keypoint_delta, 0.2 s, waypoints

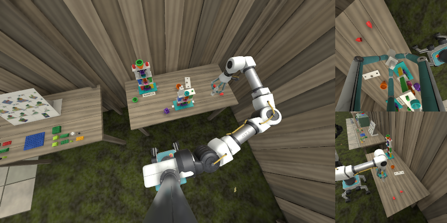R 414 835 525, -1 100 0, -74 -1 -67, 25, tips 0 -16 198, 18 10 199, -18 10 199. Base. Camera 1082, -1 93 36, 100 1 0

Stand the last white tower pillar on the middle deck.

R466441498491499489511499510t500511497i478491492m521490492 B500500500
